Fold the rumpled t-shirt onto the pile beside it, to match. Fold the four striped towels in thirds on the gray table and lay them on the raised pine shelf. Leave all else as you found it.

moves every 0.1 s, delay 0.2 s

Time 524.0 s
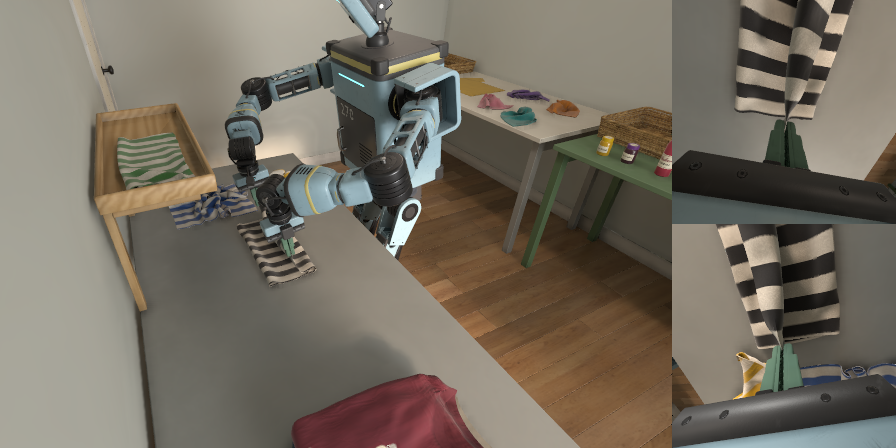C534 R431690547514599507412516456002e428615617 L467690475513599507588485545002e530614452

R488515493501500499500 L487515494500500499500
R491514495501500499500 L491514496500500499500
R495509498 L495509498
hold
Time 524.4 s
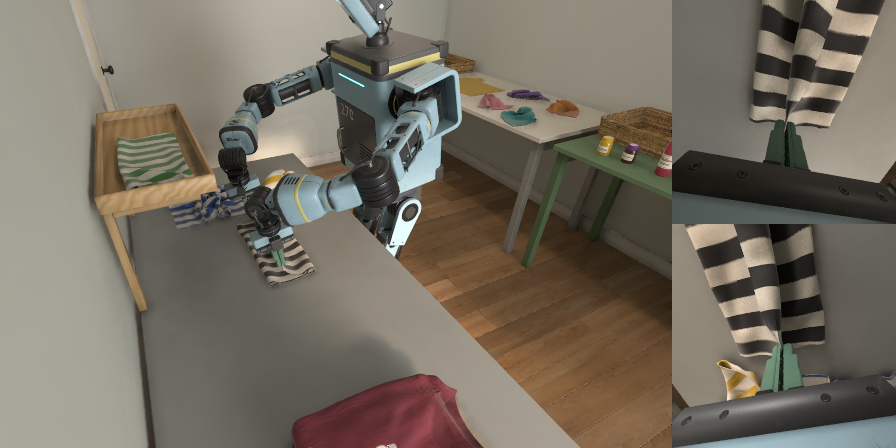C534 R425696544516598508412518456002e431619611 L461697473515599508588483545002e524618456

R500500500
hold
hold
R494508497 L498509497500500499500
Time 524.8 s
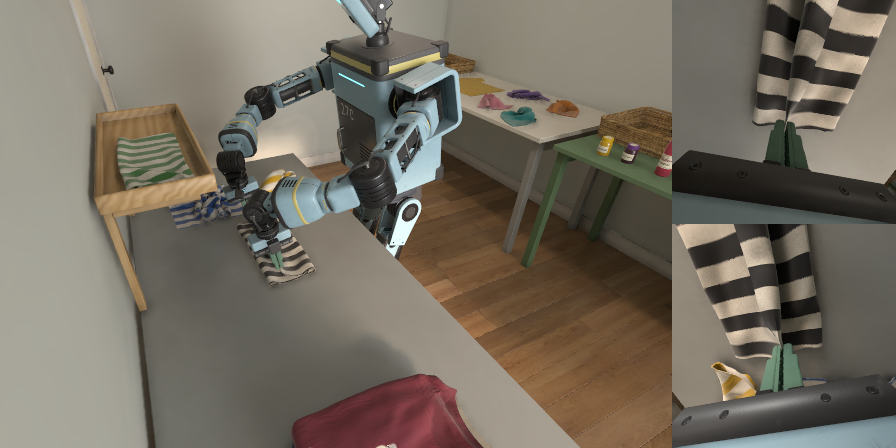C534 R425697544516598508412518456002e431620611 L461697473515599508588483545002e524618456

R488516494 L495516495
R488517494 L494517496500501499500e490506507
R490511495500500501510 L494511496500501500510e492502506
R493505497500500501508 L495505498500500500508e495501504
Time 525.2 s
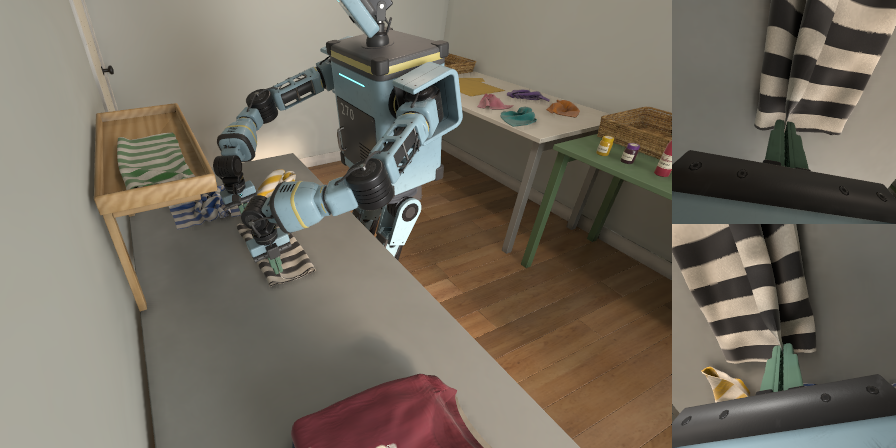C534 R421702542516598508412518456002e434623607 L459703471516598508588482544002e521621458

R496502498500500501516 L496501498500500501512
R498502499500500501500 L497502499
R496500498499500502511 L496500498499500501511
R494500497499500502500 L494500497498500502500
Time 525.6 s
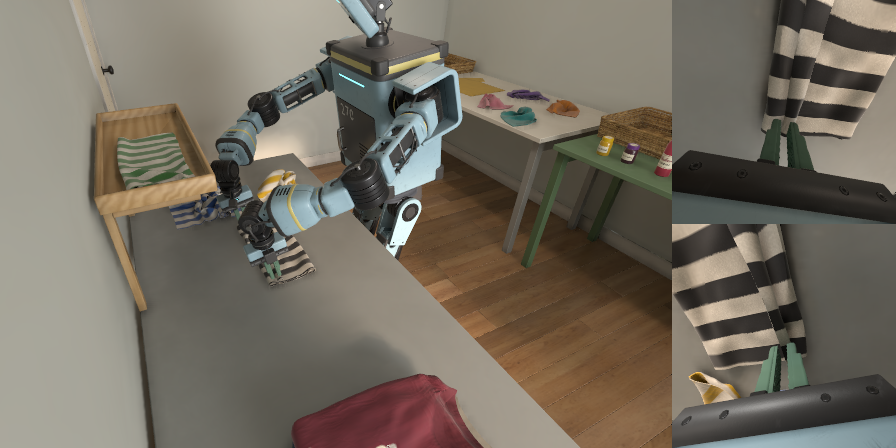C534 R419704541515599508412517456020e435624604 L458704470515598508588483544020e520621460

R491500496498500503500 L491500496498500503500
R489500494498500503500 L488500494499500504500
R487499494498500504503 L487499493499500504503
R490499494498500504500 L490499494498500503500
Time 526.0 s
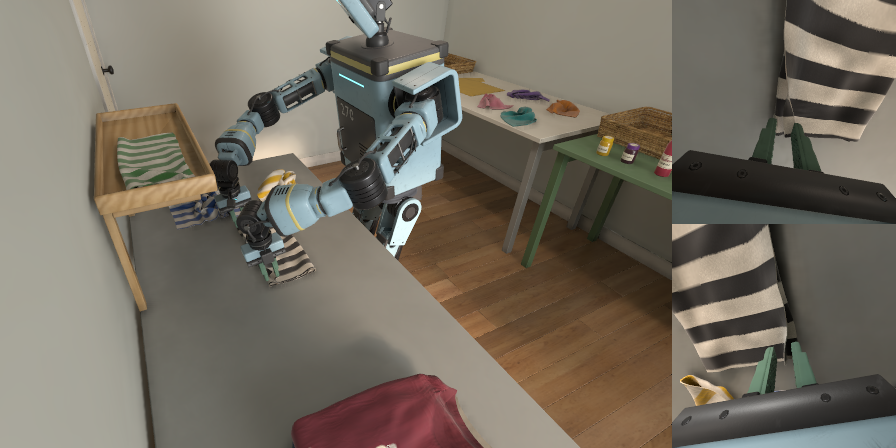C534 R415704539511599505411512456021e436623603 L454704468511599506589487544021e519621460

R492498496498500504508 L493498497498500504508
R498491499498500504500 L498491500498500504500
R503485502498500504505e489486513 L504485502498500504505
R505485503499500503500 L506485502498500503500
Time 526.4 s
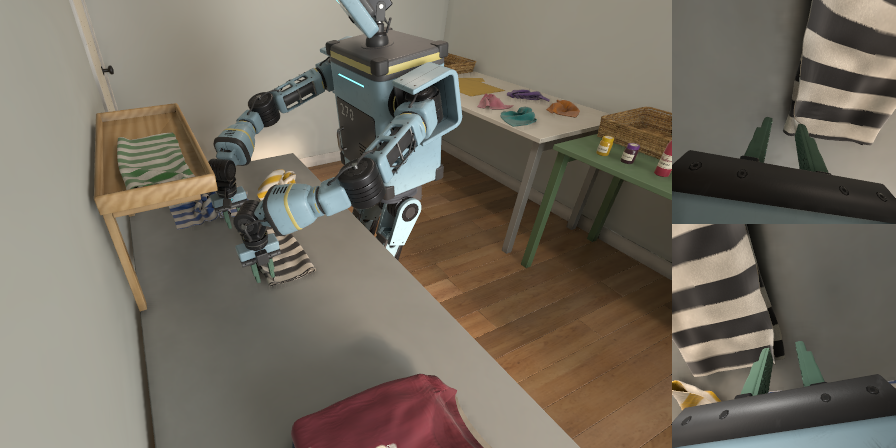C534 R412702538505600503411506455032e435622604 L451702467506600503589493544032e519620460

R507491504499500502506 L507491503499500502506
R507496503499500502500 L507496503499500502500
R506497503 L506497503499500502500
R504498502499500501500 L503498502
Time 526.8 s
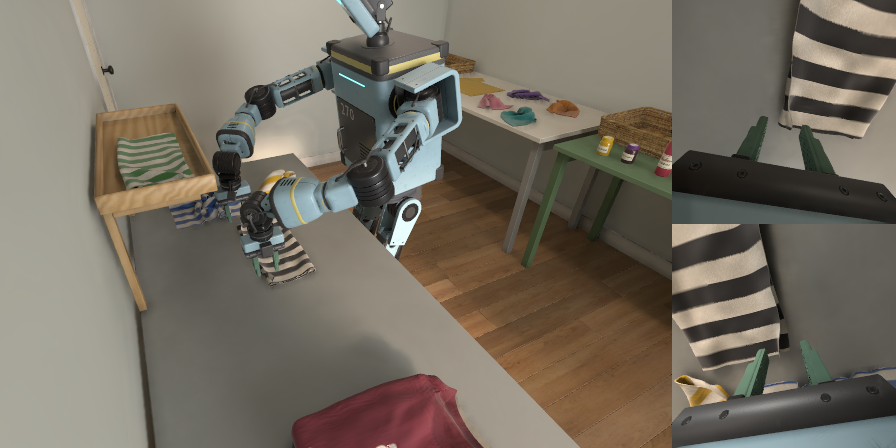C534 R415698539501600501411501455043e432618609 L454698468502600501589498545043e524618456

R501499501
hold
hold
hold
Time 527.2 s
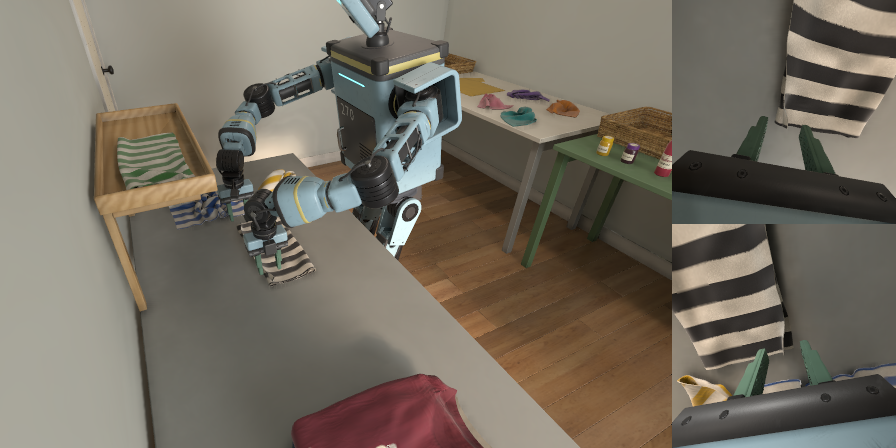C534 R415697540500600500411500455043e431617610 L454697468501600500590499545043e525617455

hold
R500506499501500499500 L500506501
R500512498 L499512502
R500515498501500499500 L499516502501499499500
R500514498500500499500 L498515502
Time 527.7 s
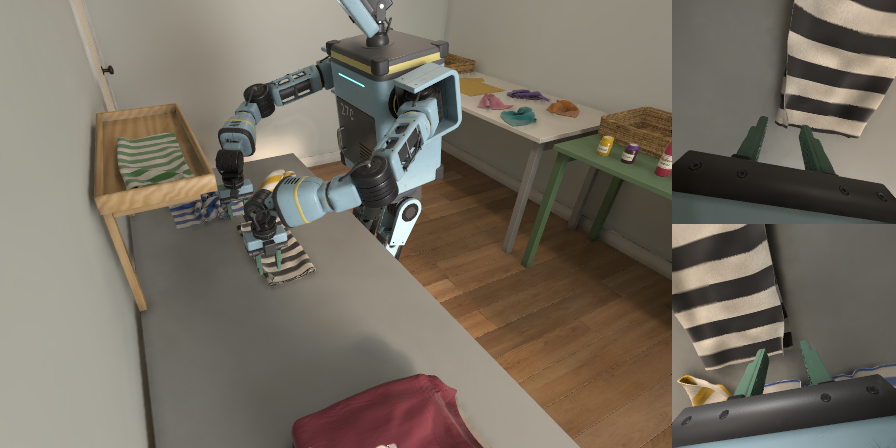C534 R416699539501600501411501455043e432619609 L454699469501600500590499545043e524619456

R500514497500500498500 L498514503501500499500
R500514497 L499514502
R500514497501500499500 L499515502501500499500
R500513498501500499500 L499514502
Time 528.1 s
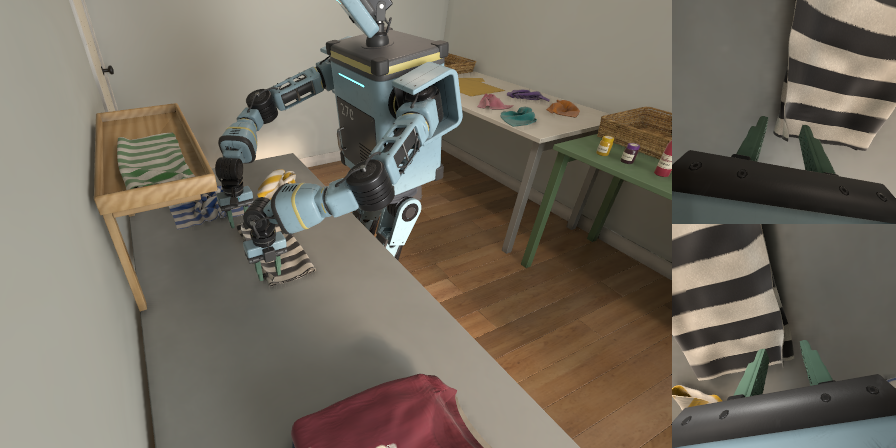C534 R415705538503600501411503455043e435623606 L454705470503600502589497545043e522622459

R500509499 L499508501
Le497498501
hold
hold
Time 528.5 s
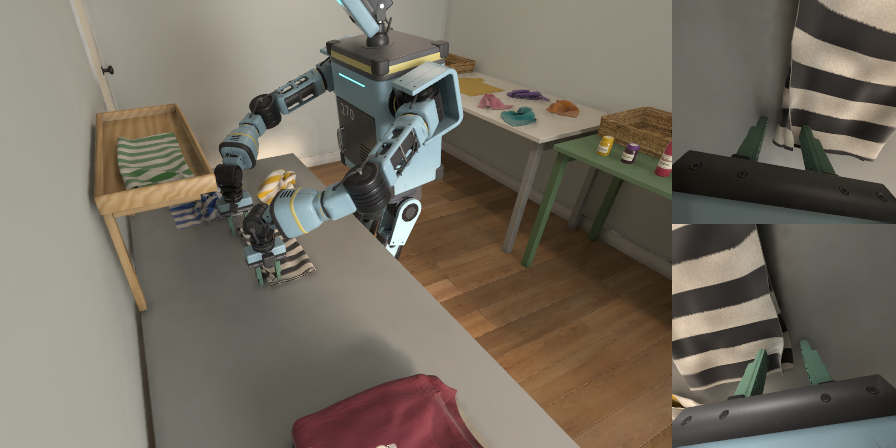C534 R415708537504600502411505455043e437625603 L453709470503600502589496545043e521623460

L500504501500500500500
R500504500500500500493 L500504501500500500494
R500503500 L501503501
R501503500500500500488 L501503500500500501493
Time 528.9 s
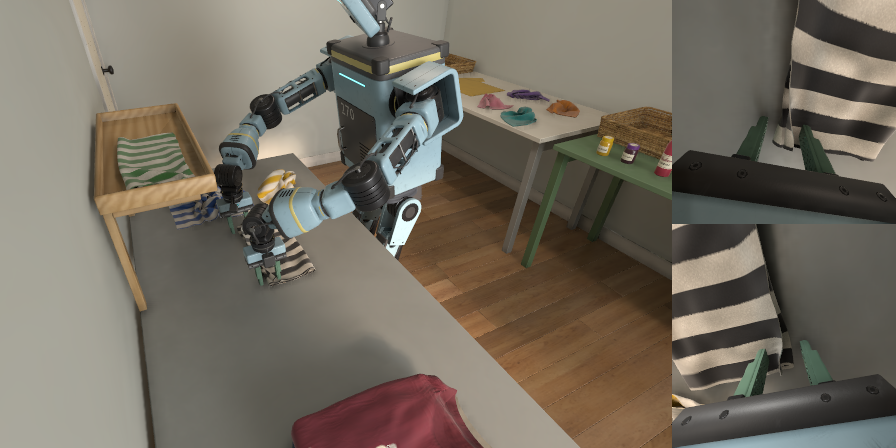C534 R415708537504600502411505455043e437625603 L453709470504600502589496545043e520623460

R501503500 L501503500
R501503501499500501490 L501503500500500501490
R502503501499500501490 L502503501500500501490
R501504502500500500495 L503503501500500500495
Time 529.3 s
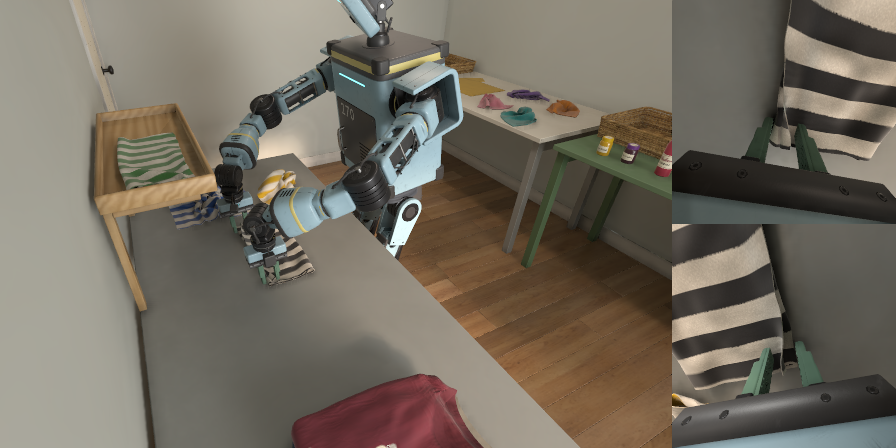C534 R416708538505600503411505455024e437625603 L454709471504600502589495545025e521623460

R502504502 L503503501500500500500
R502504502500500500491 L503503500500500500493
R502504503 L503503500
R501504503500500500497 L503503499500500500496
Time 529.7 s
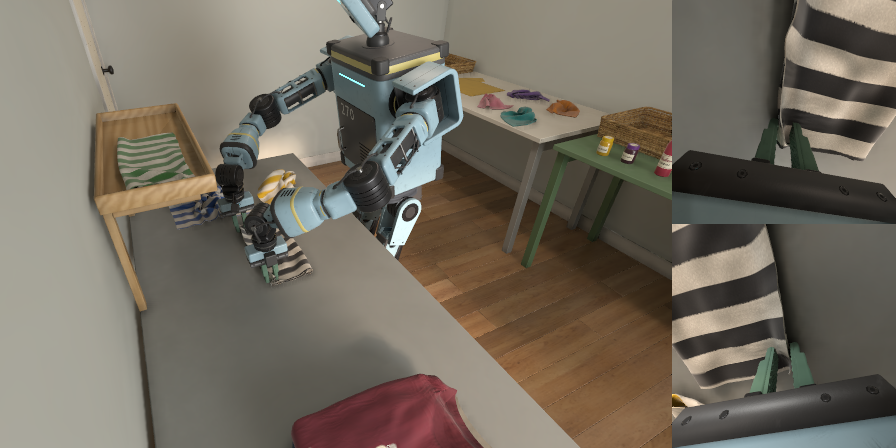C534 R417708538505600502411505455012e436625604 L454709471504600502589496545012e521623459

R501504503 L503503499
R500504503 L503503499
R500504503
R500504503501500501503
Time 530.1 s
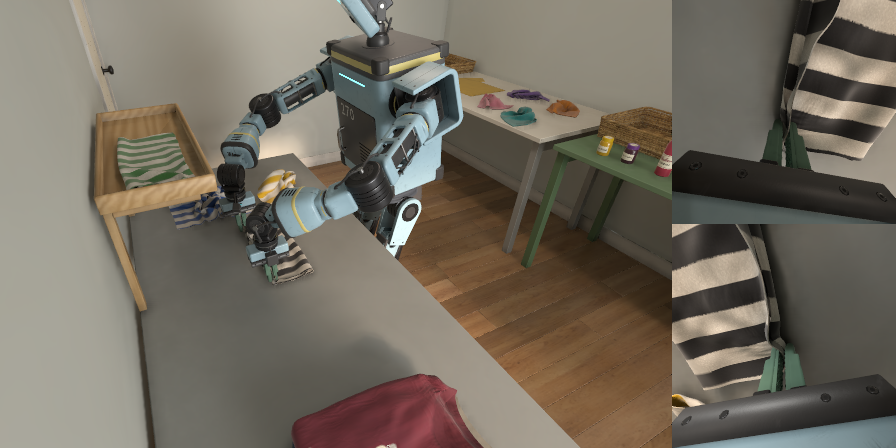C534 R418708538505600502411505455005e436625605 L455709472503600502589496545007e522623459

hold
hold
R500500500500500500500 L500500500500500500500
hold
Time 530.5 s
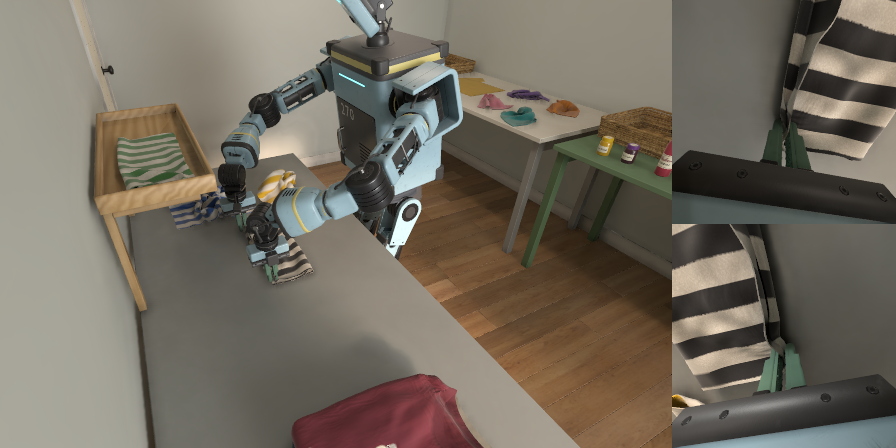C534 R418708538504600502411504455006e436625605 L455709472503600503589496545006e522623459

R499501500 L500501499
hold
hold
L500501500500500500503
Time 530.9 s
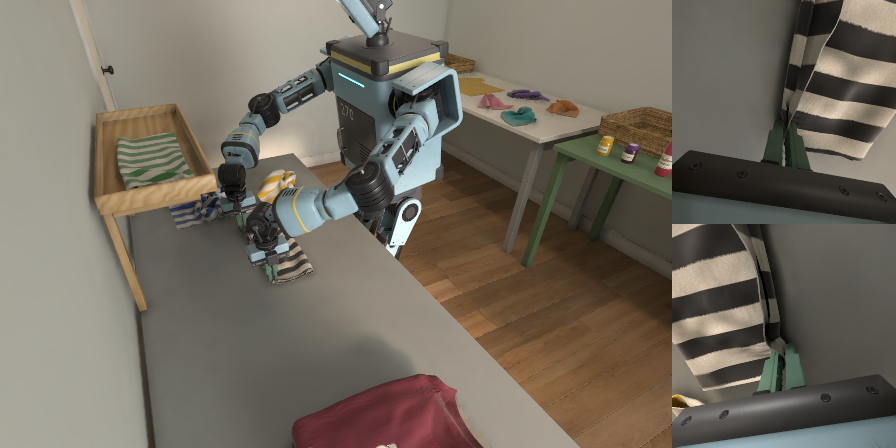C534 R418708538504600502411504455006e436625605 L455708472503600503589496545005e522623459

R500501501500500500495 L500501500500500500495
hold
hold
hold
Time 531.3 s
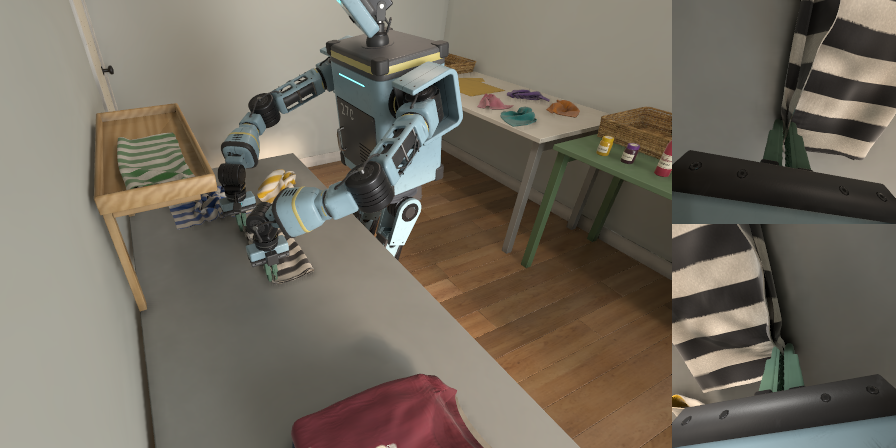C534 R418708538504600502411504455003e436625605 L455708472503600503589496545003e522622459

hold
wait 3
R504488506499500502500 L503488504498500502500
R509475511498500505500 L504474508497500505500
R510468514497500507500 L505467510496500506500
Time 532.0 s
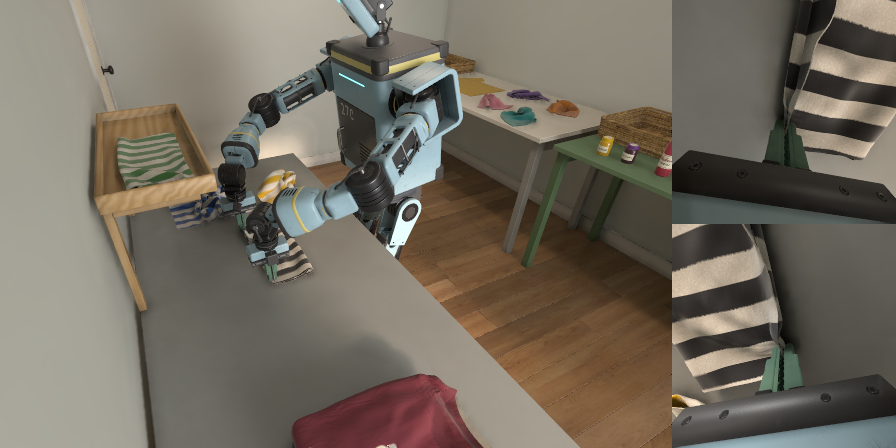C534 R418706539503600501411503455003e434624608 L455707472502600502589498545003e523622458

R511471514497500506500 L507470510496500505500
R510473512497500506500 L508472510497500505500
R510473511497500505500e491480518 L509473510498500506500
R511474511498500505500 L511474510498500505500
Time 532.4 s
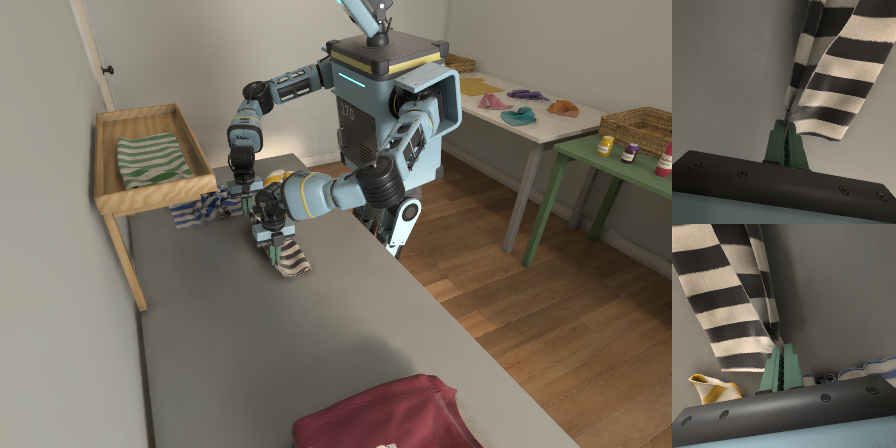C534 R423693544492600496411491455003e428615619 L458693477493600496589508545003e530615453

R511474510498500505500 L512474510497500505500
R510474510498500506500 L511474509497500505500
R508473509497500506500 L510473509497500505500e511486493
R508472509497500505500 L508472508497500505500
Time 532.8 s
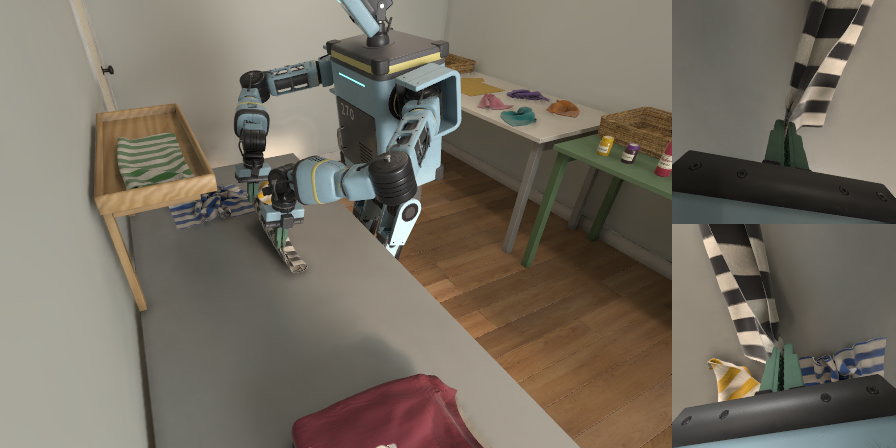C534 R427682549484598492412482455003e425608626 L463682481485599492588517544003e536611449

R507471508498500505500 L508472508497500505500
R507470508498500505500 L507470507498500505500
R506469507498500505500 L507469506498500505500
R505469507498500505500e499480507 L507469506497500505500
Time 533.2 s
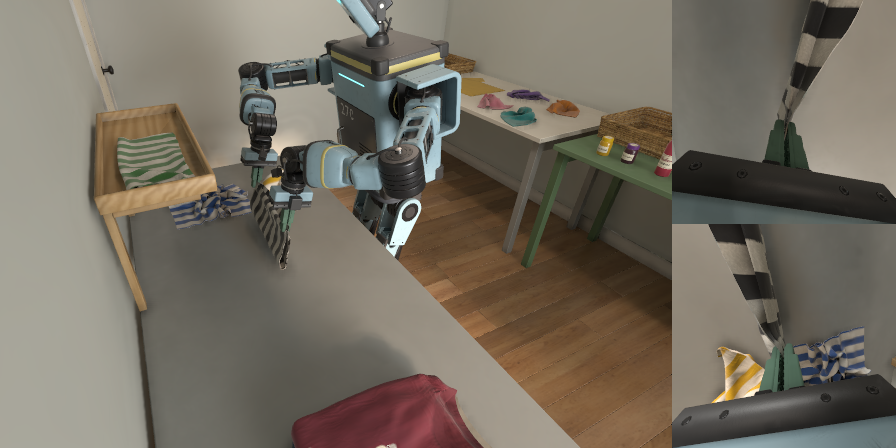C534 R431669552477597488414474456003e423601631 L466669485477597488586526544003e540605447

R504468507498500505500e499479506 L505468506497500505500
R503467505498501505500e500480506 L503468505497500505500
R501468504498501505500e500482506 L501468503497500505500
R498466503497500506500e501480506 L498465502497500505500
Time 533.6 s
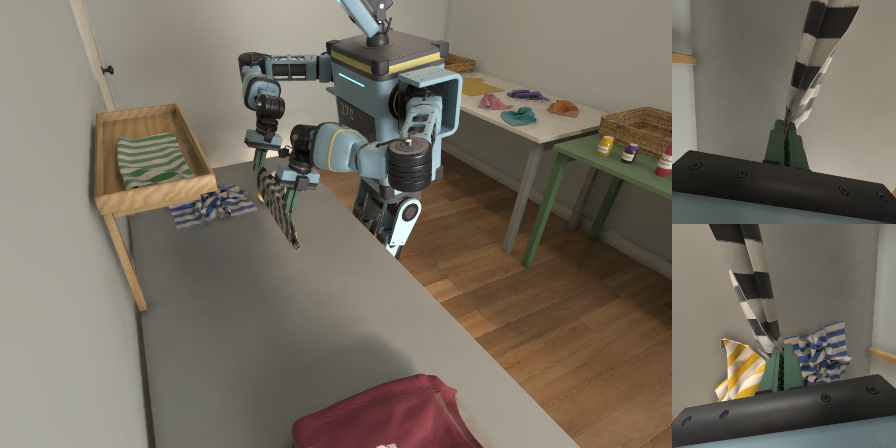C534 R433655555470594485416466458003e423593634 L468655488470594484584534542003e542600446

R496466502498500506500 L497466501498500505500
R494464501498500506500 L495464501497500505500
R493464500498500506500 L494464500497500506500e498482502
R492464500497500505500 L493463499497500506500
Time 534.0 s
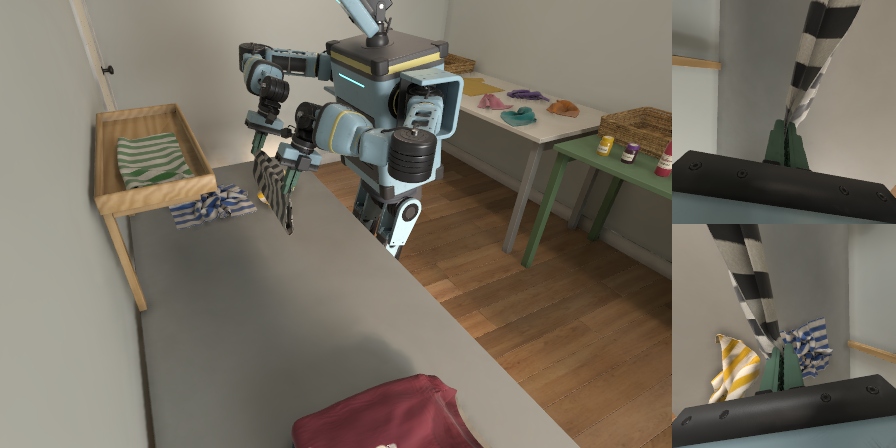C534 R432640556462590481419457459003e423584637 L467640488462591481581542541003e543594446

R491463499497500505500 L492463498497500505500
R491463499498500506500 L491463498497500505500
R490462499498500506500 L490462498497500506500
R490463498497500506500 L491463498497499506500
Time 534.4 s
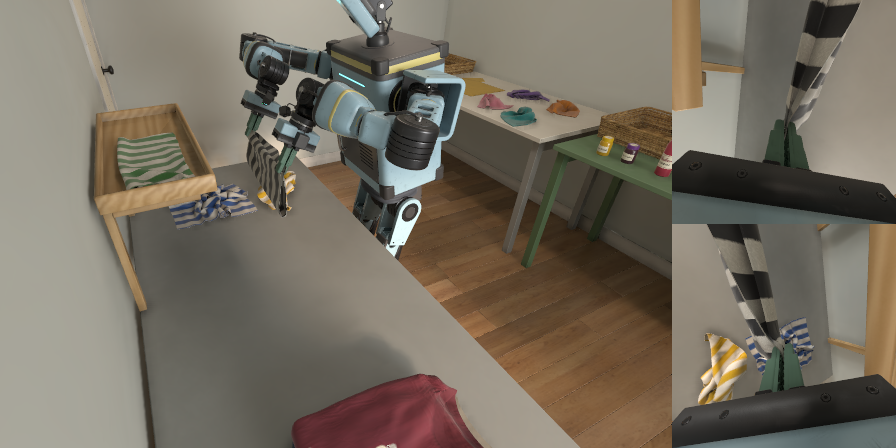C534 R428624555455586477423450461003e425577639 L463624488455586477577550539003e541587446

R489462498497501506500e506481504 L490463498497499506500
R488463498497501506500e506480503 L489463498497500506500
R488463497497500507500 L488462497497500506500
R486465496497500507500 L486464496497500506500e495484505
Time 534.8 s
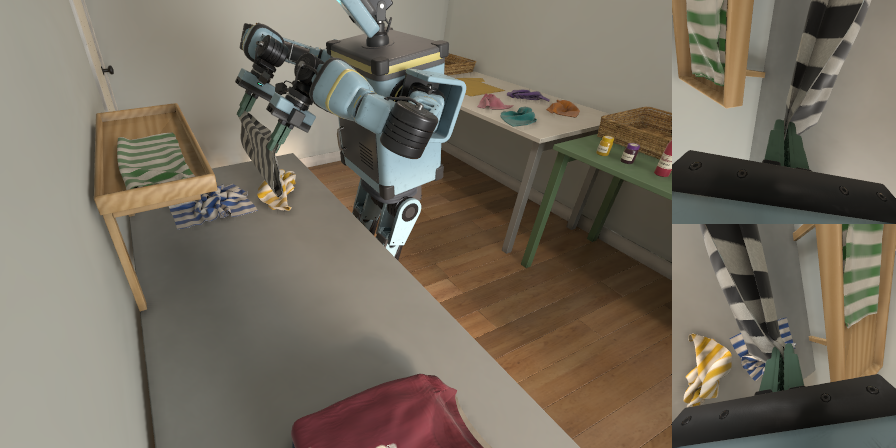C534 R424607555448581474427442464003e427569641 L459607487448581474572559537003e540581448

R484461495497500507500 L484462495496500507500
R483463495497500506500 L483463494496500507500
R481465494497500506500 L482465494497500506500
R480463493497500507500 L481463493497500506500
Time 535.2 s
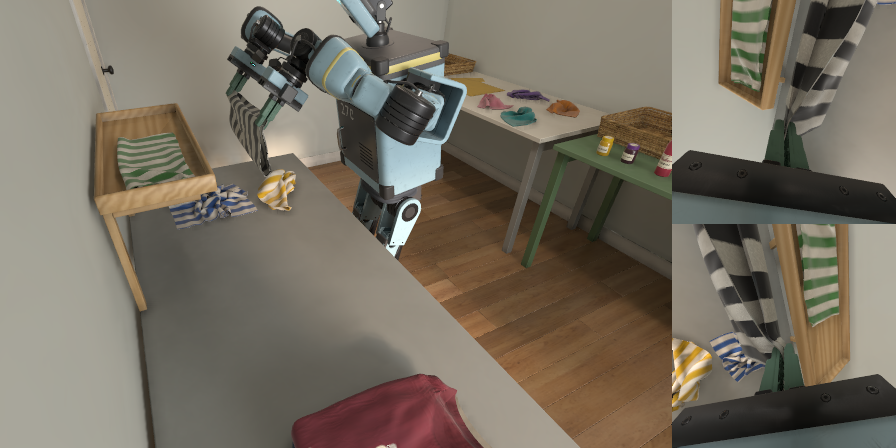C534 R418592553441575470433434466003e429563642 L453592485441575470567566534003e537575450

R479462493497500507500 L479463493497500507500
R479463492497500507500 L479463493496500507500
R479466493497500507500 L480466493496500507500
R487479496 L487479495
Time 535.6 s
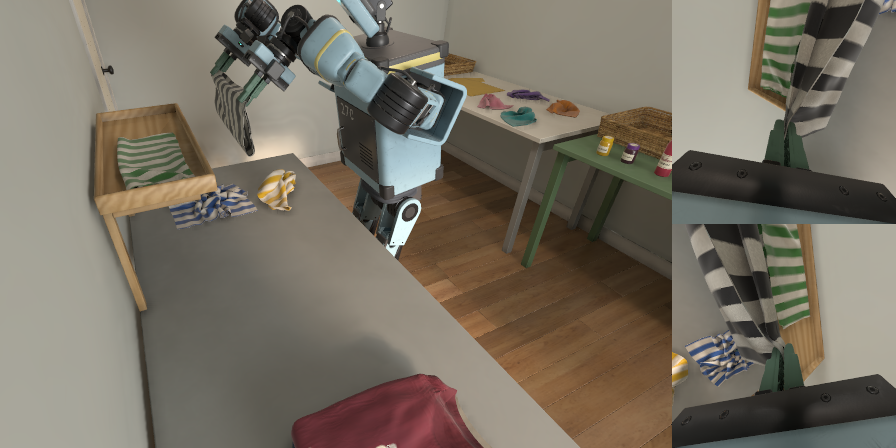C534 R409576550434568467440427469003e431559640 L444576482434568467561574530003e532569454

R495493498 L495492498
hold
hold
R501500501
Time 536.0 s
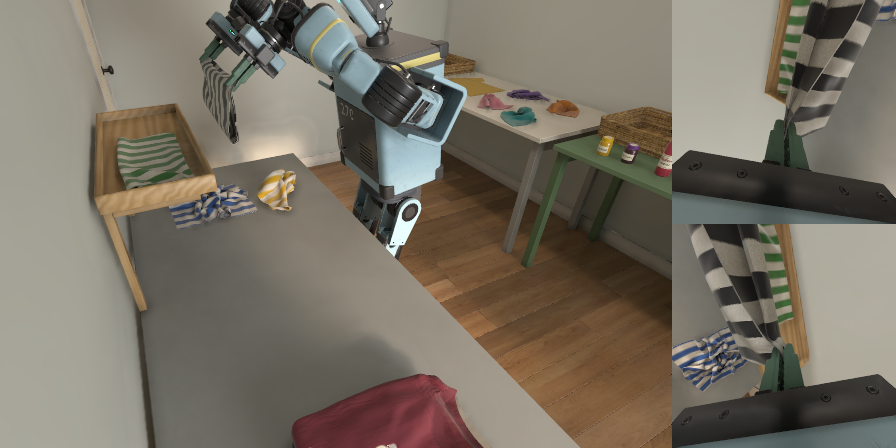C534 R405570548432565466442424470003e432558639 L441570481432565466558576529003e531568455

hold
hold
hold
hold
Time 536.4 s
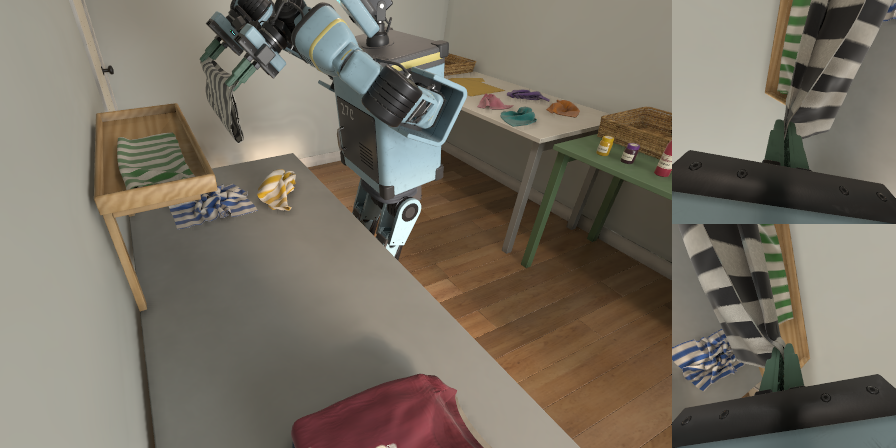C534 R406570548432565466442424470003e432558639 L441570481432565466558576529003e531568455

hold
hold
hold
hold
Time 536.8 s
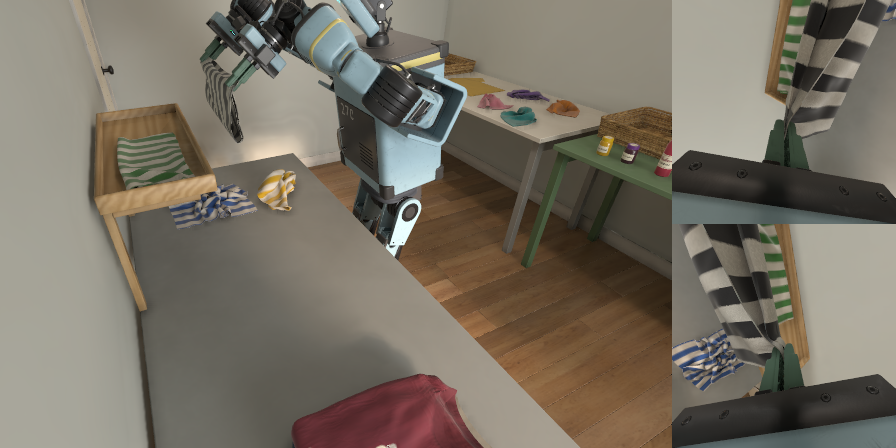C534 R406570548432565466442424470003e432558639 L441570481432565466558576529003e531568455

hold
hold
hold
R486500493499500503500e500500497 L486500493499500502500e497499502
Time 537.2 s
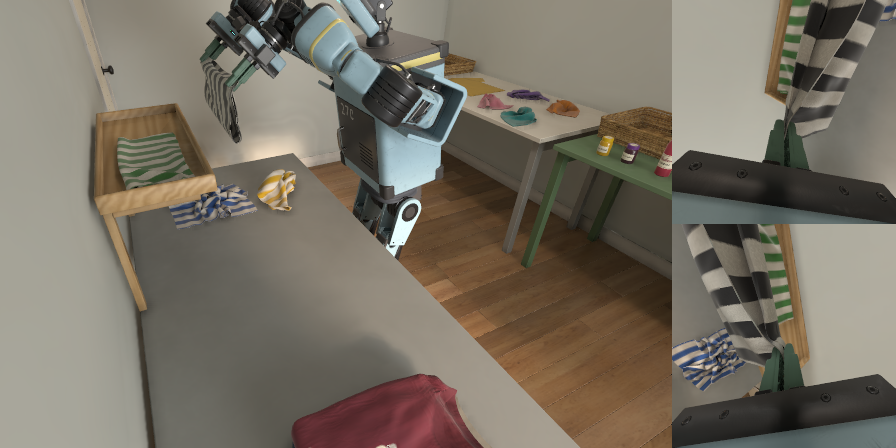C534 R406570548432565466442424470003e432558639 L441570481432565466558576529003e531568455

R472499486497500505500e499503492 L471499486498500505500e492501503
R465500482497500505500e497506489 L464500482497499506500
R465500483497500506500e497507488 L465500482497499506500
R467500483497500506500e497507487 L466499484497500506500
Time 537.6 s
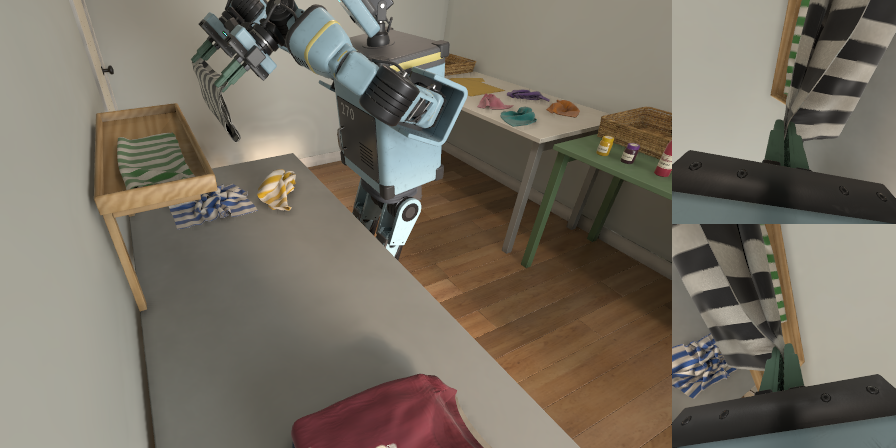C534 R396570544429561464446421473003e431559637 L431570476429561464554580527003e528568456

R468498484497500506500 L467498485497500506500
R468501484497500506500 L467501484498500506500
R467499484497500506500 L467499484498500506500
R467500483497500506500 L467500484497500506500
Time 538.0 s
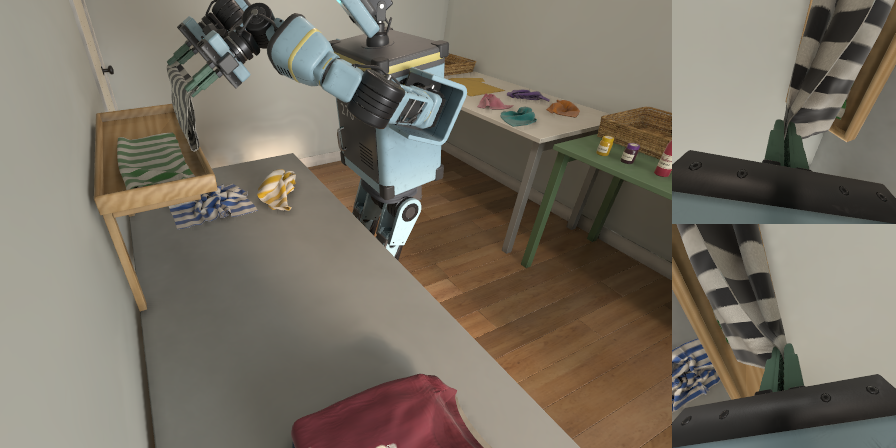C534 R382570537424553462452415476003e430562631 L417570469425553461547585524003e521571459

R468501483497500505500 L467500484497500506500
R467502483497500505500 L466502484497500505500
R464504482497500505500e502508477 L464504483498500505500e481504514
R461507480498500505500 L461506482498500505500e478505517
